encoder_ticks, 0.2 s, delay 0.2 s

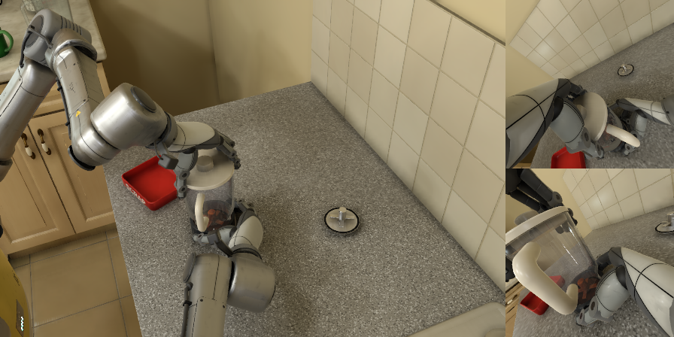R joints 81 78 -67 124 131 -23 45, 549 -69 25, -38 82 -42, 91 42 -1, 86, tips 10 0 134, 25 102 135, 7 102 135, -11 46 60. L joints 132 35 -81 102 98 -99 109, 544 -72 146, 2 4 -100, -95 -32 -3, 100, tips 10 3 134, 26 -116 133, 8 -111 136, -10 -109 132. Torso joints 449. Base. Camera 380 -735 768, 27 70 -67, 91 -40 -5
2975,2935,1291,3457,3539,1790,2558,86,10,0,134,25,102,135,7,102,135,-11,46,60,3548,2449,1126,3212,3161,927,3292,100,10,3,134,26,-116,133,8,-111,136,-10,-109,132,449,0,0,2048

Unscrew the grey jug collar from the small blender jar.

2927,2941,1347,3421,3582,1740,2500,92,10,-3,134,25,106,135,7,107,135,-11,46,60,3536,2467,1147,3222,3151,949,3233,85,-2,-45,131,22,-92,138,8,-88,136,-7,-98,134,449,0,0,2048
